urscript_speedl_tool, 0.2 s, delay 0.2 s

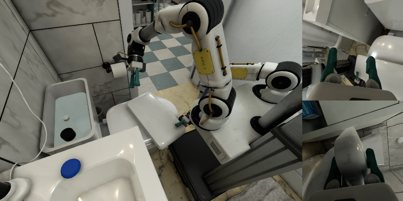R 181 764 419, -80 -1 -60, 1 -100 1, 62. L -62 408 433, -3 62 -78, -37 72 59, 72. Camera 783, 2 77 64, 100 -3 0

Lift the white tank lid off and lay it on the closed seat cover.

speedl(in_tool([-0.002, 0.000, -0.143, 0.00, 0.00, 0.00]), a=5) # right
rq_move(35) # right
speedl(in_tool([0.170, -0.121, 0.084, -0.23, -0.29, -0.55]), a=5) # left
rq_move(0) # left
